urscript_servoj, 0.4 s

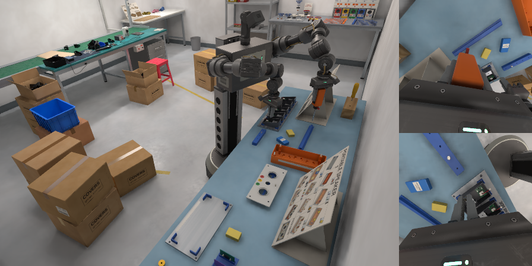R joints 108 12 -108 123 -69 8 111, 407 -87 109, 0 -1 -100, -100 3 0, 8. L joints 121 0 -121 70 -72 40 135, 595 71 245, 0 -1 -100, -39 -92 1, 42. Torso joints 679. Base. Camera 1305 -1151 931, -70 42 -57, 55 83 -6
servoj([1.8893, 0.2009, -1.8804, 2.1416, -1.2063, 0.1362, 1.9422]) # right
rq_move(237) # right
servoj([2.1178, -0.0014, -2.1059, 1.2229, -1.2578, 0.6941, 2.3508]) # left
rq_move(158) # left
set_torso([0.679])
set_base([0.000, 0.000, 0.0000])

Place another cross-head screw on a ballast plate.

servoj([1.8741, -0.0608, -1.8328, 2.0142, -1.1886, 0.1558, 2.0911]) # right
rq_move(255) # right
servoj([2.1184, -0.0021, -2.1050, 1.2233, -1.2582, 0.6937, 2.3519]) # left
rq_move(181) # left
